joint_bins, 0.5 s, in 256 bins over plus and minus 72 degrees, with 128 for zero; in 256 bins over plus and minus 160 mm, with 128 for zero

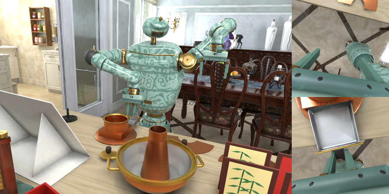R joints 108 9 -111 110 -135 85 -103, 449 18 813, 28 4 -96, 11 -99 -1, 23. L joints 39 143 -19 127 164 -90 36, 307 413 1070, 0 0 -100, 0 -100 0, 110. Torso joints 222. Base. Camera 1392 496 1234, -89 -37 -28, -40 92 5

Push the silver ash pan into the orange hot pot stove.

126 122 130 111 133 128 122 0 128 128 128 128 128 128 128 255 128 128 128 128
